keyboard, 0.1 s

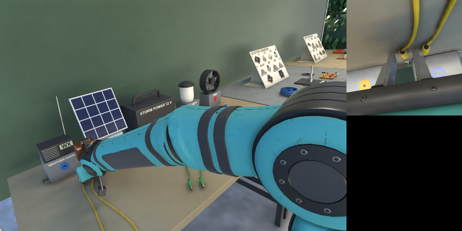R -352 484 637, -47 68 56, -76 0 -65, 30. Camera 500, -4 39 92, 100 9 0

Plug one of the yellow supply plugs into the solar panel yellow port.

> x30
